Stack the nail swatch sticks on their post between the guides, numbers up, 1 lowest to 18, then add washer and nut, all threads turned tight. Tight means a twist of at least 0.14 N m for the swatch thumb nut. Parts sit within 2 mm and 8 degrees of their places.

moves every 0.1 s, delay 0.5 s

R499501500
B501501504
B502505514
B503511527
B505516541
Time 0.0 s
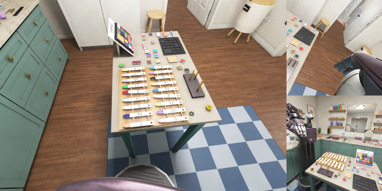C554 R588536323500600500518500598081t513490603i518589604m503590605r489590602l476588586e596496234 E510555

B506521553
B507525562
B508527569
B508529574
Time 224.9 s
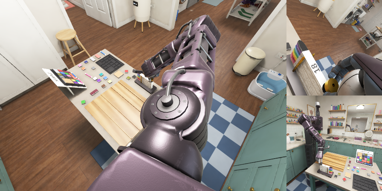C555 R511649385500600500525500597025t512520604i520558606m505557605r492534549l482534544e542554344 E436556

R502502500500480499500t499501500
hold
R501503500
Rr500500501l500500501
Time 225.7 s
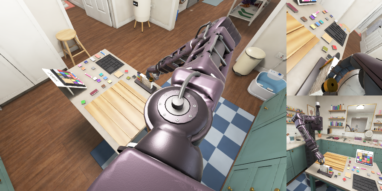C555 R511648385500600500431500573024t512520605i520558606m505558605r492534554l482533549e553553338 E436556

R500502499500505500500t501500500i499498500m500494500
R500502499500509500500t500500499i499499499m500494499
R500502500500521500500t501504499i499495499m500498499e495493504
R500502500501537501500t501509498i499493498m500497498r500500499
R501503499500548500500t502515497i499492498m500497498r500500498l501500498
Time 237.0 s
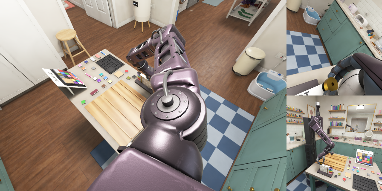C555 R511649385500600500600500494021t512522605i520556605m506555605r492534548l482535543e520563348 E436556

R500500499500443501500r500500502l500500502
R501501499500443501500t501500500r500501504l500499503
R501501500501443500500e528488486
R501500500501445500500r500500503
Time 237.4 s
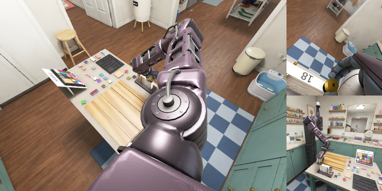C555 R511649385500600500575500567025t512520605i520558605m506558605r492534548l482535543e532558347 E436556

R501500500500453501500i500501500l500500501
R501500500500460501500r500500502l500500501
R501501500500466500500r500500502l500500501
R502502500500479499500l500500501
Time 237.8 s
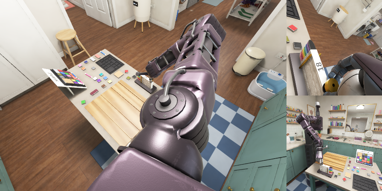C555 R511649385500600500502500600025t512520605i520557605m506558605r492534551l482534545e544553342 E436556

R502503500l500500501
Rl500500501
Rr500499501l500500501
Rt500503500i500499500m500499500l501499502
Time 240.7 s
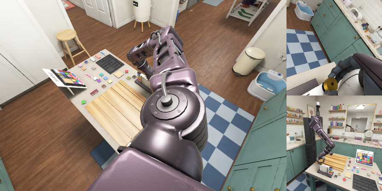C555 R511649385500600500598500478018t512524604i519555605m505554605r492535548l482534543e518564348 E436556

R500501500500442501500
R500500499500443500500i500499500
R500500498501443500500
R500500498501443501500
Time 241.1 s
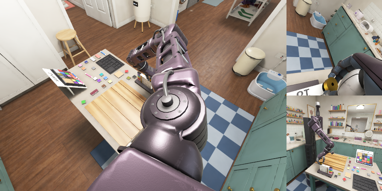C555 R512649385500600499600500508020t512522605i520556605m505555605r492534548l482534543e522562348 E436556

R501500499500443500500
R501500500500442500500m500501500r500500501l501500501e529488486
R500500500500444501500
R501501500500451501500
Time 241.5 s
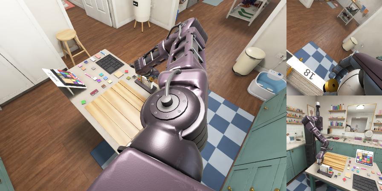C555 R511649386500600499570500571025t512520605i519558605m505557605r492534548l482534543e535557346 E436556

R501501499500459500500l500500501
R501501500501464500500
R502502499500476500500
R502502499500490500500
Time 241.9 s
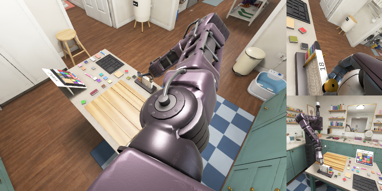C555 R511649385500600500486500599024t512520605i519556605m505557605r492534549l482534543e546552342 E436556

R501502500r500500501
Ri500501500l500500501
Rr500500502
Rt501506500i500497501m500496501r500500505l500499505
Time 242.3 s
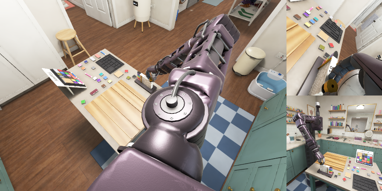C555 R511648385500600500438500579025t512519605i519556605m505558605r492534549l482534544e552551339 E436556

R501502500500501500500
R501502500500504500500t501501500i500496500m500495500
R500503500500507500500i500499499m500494499
R499503500500515500500t501507499i500496499m500497499
R499502500500530501500t501513497i500495499m500497498r500500498l501500499
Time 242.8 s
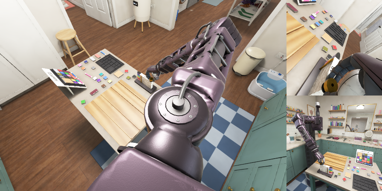C555 R511648385500600500431500573024t512520605i519557605m505558605r492534551l482534545e553553338 E436556

R500502499500542500500t502517496i499494499m500497498l501500498
R500503499500550499500t503517495r500500497
R500503499500555499500i499495498l501500498
R499502499500557500500t504515496i499494498m500496499r500500498l501500498
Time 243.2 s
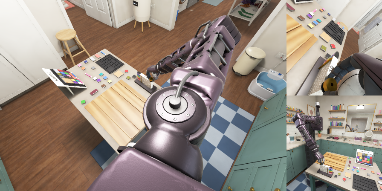C555 R511648385500600500434500575020t512522605i520555606m505554606r492534555l482533550e552552338 E436556

R499502500500558500500t505515496r500500498
R499502500500558500500r500500498l500500498e471510512
R499502500500558499500
R499501501500557499500i499493498r500500498l500500498
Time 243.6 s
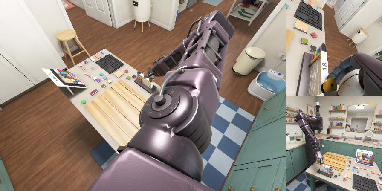C555 R511648386500600500483500599018t510522605i520553605m505553605r492534553l482533548e547551342 E436556

R499501501500558500500e466509507
R499501501500558500500
R499501501500555500500r500501498l500501499
R499501501500537500500
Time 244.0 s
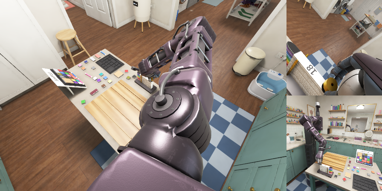C555 R512649385499600500561500580018t511523605i520554605m505553605r492534551l483533546e538556345 E436556

R499501501501516500500
hold
Rt505514496r499501499l500501500
hold
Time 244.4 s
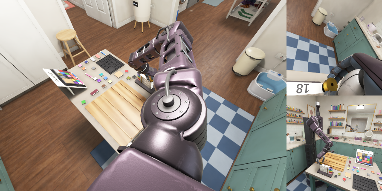C555 R512649385500600500598500521018t511523605i520553605m505553605r492534549l482533544e524561348 E436556

R500501501500498500500t503508498i499496499m500497499
R500502501500492500500t500501500i500499500m500499500r501499500l500499500
R501502501500480500500t499498500i500502500m500502500
R501501501501462500500t499496500i500504500m500504500
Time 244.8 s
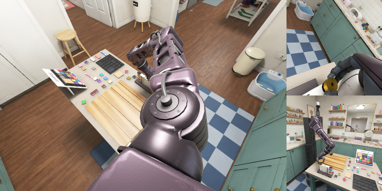C555 R511649385500600500598500478018t511523604i520554605m505554606r492535548l482534543e518564348 E436556

R500500501501449501500i500503500
R500500500500443501500
R500500499500442500500t501500500m500502500r500499502l501500501
R500500499500443500500t501501500m500501500r499500504l501499503
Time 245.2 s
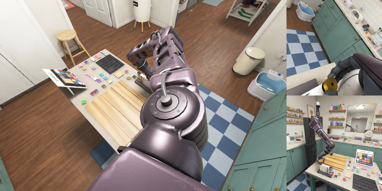C555 R511649385500600499598500482019t512523605i520555605m505554606r491535547l482535543e519564348 E436556

R500500499500444501500
R500501499501443501500t501501500r500499503l500500504
R500500499501443501500r500499503l500500503e531487487
R501500500501443500500l500500502
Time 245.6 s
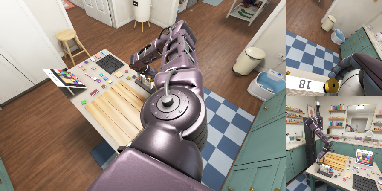C555 R511650385500600500589500545026t511519605i520558606m505557606r492534547l482534543e529559347 E436556

R501500500500446500500l500500501
R502501500500455500500r500500501l500500501
R501501501500461501500r500500501l500500501
R501501500500469500500l500500501
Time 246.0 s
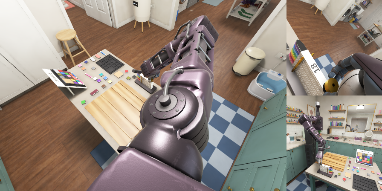C555 R511650385500600500529500596026t512520605i520558606m505558606r492534551l482533546e542554343 E436556

R502502499500482500500r500501501
hold
Rr500501501
hold
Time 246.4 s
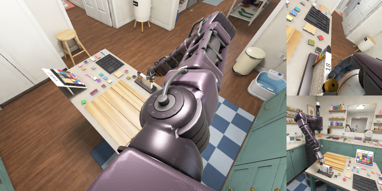C555 R511649385500600500455500590025t512520605i520558606m505558606r492533553l482533549e549550340 E436556

Rt500503500i500497500m500497500
Rt500505500i500494500m500494500
R500502500500502500500t500505500i500494500
R500502500500505500500t500500499m500494500
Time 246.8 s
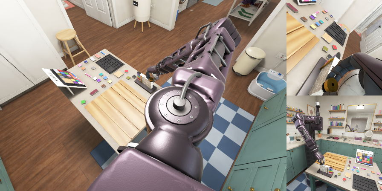C555 R511649385500600500431500573026t513520605i520558606m505558606r492534555l482533549e553553338 E436556

R500502500500509500500t500505499i499497499m500498499
R499502500501521500500t501510497i499496498m500496497r500500498l500500499e494492505
R500502500501535500500t502515496i499495498m499495497l501500498
R501502499500546500500t503516496m500497498r500500497
R500503499499552500500l501501498
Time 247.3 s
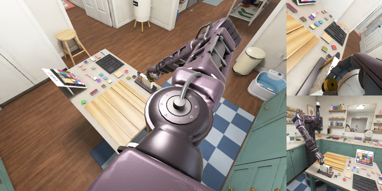C555 R511648385500600500432500574020t513522605i520555606m505555606r492534555l482533550e553553338 E436556

R500502499499556499500t503514497m500497499r500500498l501500498
R500502500500557499500r500500498l500500498
R499502500500558499500t504513497r500500498l500500498
R499502500500558500500
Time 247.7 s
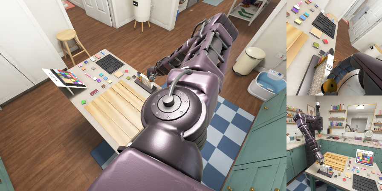C555 R511649386499600501457499590019t511521604i520553605m505553605r492534554l482533549e550551340 E436556

R499502500500558500500r500500498l500500498
R499502500500558500500e466509508
R500501500500558499500
R499501501500558499500i499494499r499501499l500501499
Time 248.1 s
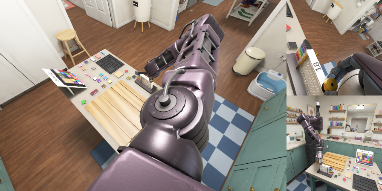C555 R511649386500600500531500595018t511523604i520553605m505553605r492534551l483533546e542554344 E436556

R499501501500550500500
R499501501501529500500e485505500
hold
Ri498493498r500501499l500501499
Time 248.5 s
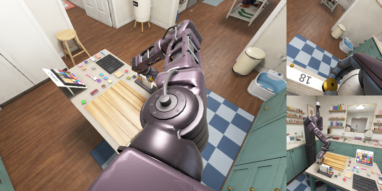C555 R512649385499600500590501543018t512523605i520554605m505553605r492534549l482533544e529559347 E436556

hold
Rt503510497i499494498
R500501501500496500500t501504499i500497499m500498499
R500501501500489500500t500499500i501501500m500501500r500499501l500499501
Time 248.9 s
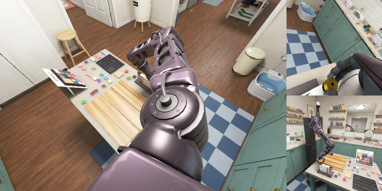C555 R511649385500600499598500479018t512523604i520554606m505554605r491535548l482534543e519564348 E436556

R501501501501473500500t500497500i500503500m500503500
R501501501501455501500t500497500i500503500m500504500
R500500500500446501500
R500500499500443500500
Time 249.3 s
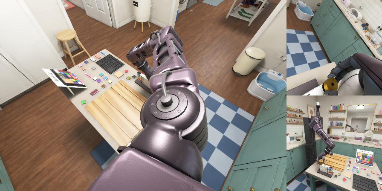C555 R511649385500600500598500478018t512523604i520554606m505554605r491536547l482535542e518564348 E436556

R500500499501443500500i500502500r500500501l501500501
R500500499500443501500t500501500
R500500499500443501500i500501500r500500503l500500501
R501501500500443500500r500500503l501498503
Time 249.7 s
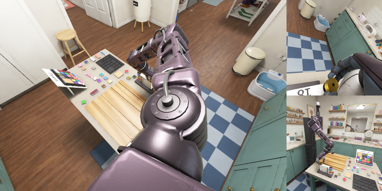C555 R512649385501600500600499504023t512521604i520556606m505556605r492535548l481534543e524561348 E436556

R501501500501443500500i500499500l500499504
R501500500501444501500r500500502
R501500500500450501500r500500502l500500502
R502501500500459500500
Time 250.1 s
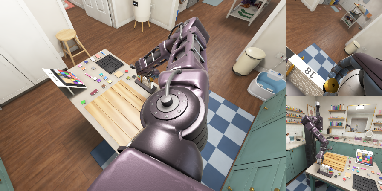C555 R511649385500600500558500582026t512520604i520559606m505558605r492534549l482534544e537556345 E436556

R501501500501464500500
R502501500500473500500t500501500r500500501l500500501
R502502499500486500500
hold
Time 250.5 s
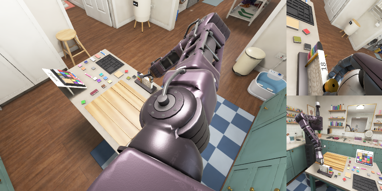C555 R511649385500600500480500598026t512520604i520559606m505558605r492534552l482533548e547551341 E436556

R500502501500500500500r500499501
hold
hold
R500502500
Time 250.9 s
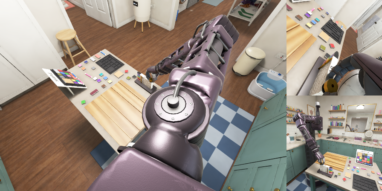C555 R511649385500600500434500575026t512520605i520558606m505558605r492534554l482533549e552553338 E436556

hold
Rt500505500i500494500m500495500l501500501
R500502500500502500500
R500502500500505500500t500503500i500493500
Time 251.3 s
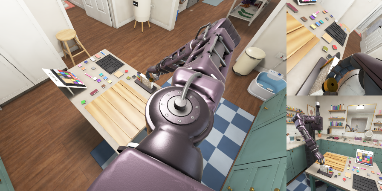C555 R511649385500600500431500573025t513521605i520558606m505558605r492534555l482533549e553553338 E436556

R500502500501508500500i499497499m500499500
R499502500501515500500t501514496i498493498m500495498r500501499l500500499
R500502500500526500500t503526490i498488495m500490495r500500498l500500498
R500503499500533500500t505533485i498485494m499487493r500500497
R500502500500539500500t506532486m499488494l501500498
